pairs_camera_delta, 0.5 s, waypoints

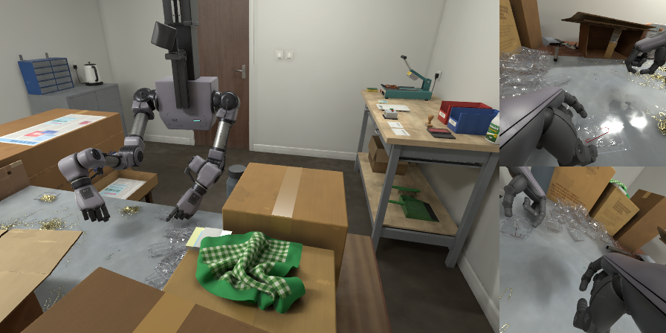R -549 199 1056, 0 90 43, 72 30 -63, 4, tips 15 33 108, 22 60 110, 5 44 74, -11 40 66, -27 38 59. L -306 194 1150, -62 62 49, 17 -50 85, 30, tips 15 -17 124, 24 -80 126, 5 -44 66, -12 -41 59, -27 -39 53. Base. Camera 697, 0 -90 -43

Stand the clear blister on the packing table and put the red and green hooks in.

R: position x=+0 y=+0 z=+0 thumb thumb_x=+0 thumb_y=+0 thumb_z=+0 index index_x=+0 index_y=+0 index_z=+0 middle middle_x=+0 middle_y=+0 middle_z=+0 ring ring_x=+0 ring_y=+0 ring_z=+0 little little_x=+0 little_y=+0 little_z=-1 | L: position x=+14 y=-13 z=+31 rotation rx=+0.5 ry=+0.0 rz=+0.0 grip=-3 thumb thumb_x=+0 thumb_y=-2 thumb_z=+1 index index_x=-1 index_y=+2 index_z=+0 middle middle_x=+0 middle_y=+0 middle_z=+0 ring ring_x=+0 ring_y=+0 ring_z=+0 little little_x=+0 little_y=+0 little_z=+0 | base forward=+32 left=-10 turn_left=-0.1
